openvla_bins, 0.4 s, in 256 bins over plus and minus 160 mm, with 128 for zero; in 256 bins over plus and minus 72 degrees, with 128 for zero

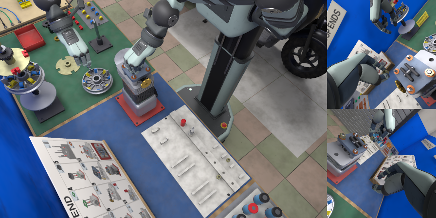R -249 -151 742, -3 48 88, 60 71 -37, 11, tips 13 23 104, 13 56 106, 5 37 63, -8 34 56. L -86 -123 732, -4 48 87, 81 -49 31, 2, tips 13 -29 103, 13 -50 105, 5 -38 52, -8 -36 47. Base. Camera 880, 4 -48 -88

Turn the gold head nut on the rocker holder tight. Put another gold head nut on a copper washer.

128 128 128 128 128 128 34 128 128 128 128 128 128 128 128 128 128 128 128 121 126 137 128 128 128 0 128 128 128 128 128 128 128 128 128 128 128 128 128 128 128
